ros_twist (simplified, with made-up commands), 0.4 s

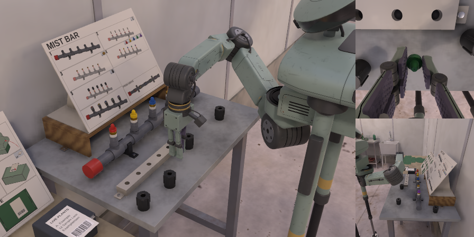R 488 166 55, 0 0 -100, 1 -100 0, 20. Base. Camera -69 1019 798, 47 -71 -53, -83 -55 0

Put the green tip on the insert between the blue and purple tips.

twist: {linear: {x: 0.137, y: -0.157, z: 0.092}, angular: {x: 0.00, y: 0.00, z: 0.00}}
gripper: {position: 0.011}
cmd_vel: {linear: {x: 0.000, y: 0.000}, angular: {z: 0.000}}
